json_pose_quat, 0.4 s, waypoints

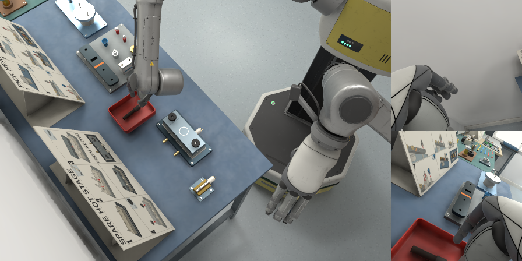R 489 -571 82, 17 -6 -98, -37 -93 0, 17, tips 15 28 134, 16 75 135, 7 47 74, -11 43 69. L 672 -54 493, 0 0 -100, -100 0 0, 104, tips 9 10 133, 25 -112 135, 7 -113 135, -11 -113 131. Camera 968 -124 1280, -36 -17 -92, -48 88 3
{"right": {"position": [0.489, -0.571, 0.082], "rotation": [0.016, 0.978, -0.186, 0.090], "gripper": 0.017, "thumb": [0.015, 0.028, 0.134], "index": [0.016, 0.075, 0.135], "middle": [0.007, 0.047, 0.074], "ring": [-0.011, 0.043, 0.069]}, "left": {"position": [0.672, -0.054, 0.493], "rotation": [0.000, -0.707, 0.707, 0.002], "gripper": 0.104, "thumb": [0.009, 0.010, 0.133], "index": [0.025, -0.112, 0.135], "middle": [0.007, -0.113, 0.135], "ring": [-0.011, -0.113, 0.131]}}

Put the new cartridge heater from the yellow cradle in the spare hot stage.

{"right": {"position": [0.514, -0.483, 0.109], "rotation": [0.018, 0.976, -0.189, 0.104], "thumb": [0.015, 0.027, 0.134], "index": [0.016, 0.074, 0.135], "middle": [0.007, 0.047, 0.079], "ring": [-0.011, 0.043, 0.071]}, "left": {"position": [0.673, -0.054, 0.492], "rotation": [0.000, -0.707, 0.707, 0.001]}}
